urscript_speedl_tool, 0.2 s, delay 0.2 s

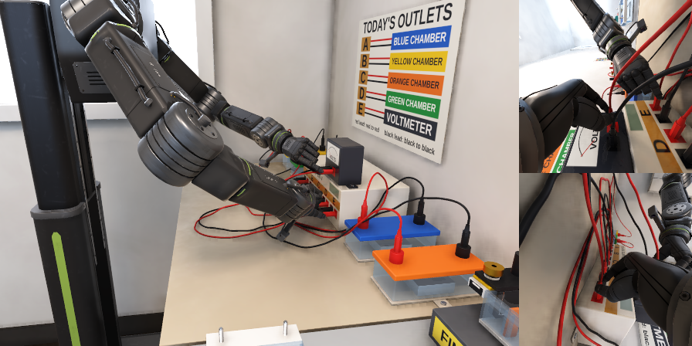R 156 365 838, 76 55 35, -31 -16 94, 0, tips 18 35 104, 15 49 105, 5 36 54, -8 34 49, -18 34 44. L 152 267 887, 82 53 -23, 4 34 94, 0, tips 18 -32 103, 14 -47 105, 6 -37 54, -8 -35 48, -18 -34 44. Base. Camera 410, 0 30 95, 100 0 0

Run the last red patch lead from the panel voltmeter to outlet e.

speedl(in_tool([0.000, 0.000, 0.000, 0.00, 0.00, 0.00]), a=5) # right
rq_move(255) # right
set_thumb([0.000, 0.000, 0.000]) # right
set_index([0.002, -0.005, -0.001]) # right
set_middle([0.000, 0.000, 0.000]) # right
set_ring([-0.005, 0.007, -0.007]) # right
set_little([-0.001, 0.005, 0.001]) # right
speedl(in_tool([-0.002, 0.002, 0.004, 0.00, 0.00, 0.00]), a=5) # left
rq_move(255) # left
set_thumb([-0.004, 0.021, 0.009]) # left
set_index([-0.005, -0.020, 0.010]) # left
set_middle([0.000, 0.001, 0.006]) # left
set_ring([0.000, 0.000, 0.005]) # left
set_little([-0.001, 0.000, 0.006]) # left
set_base([0.000, 0.000, 0.00])
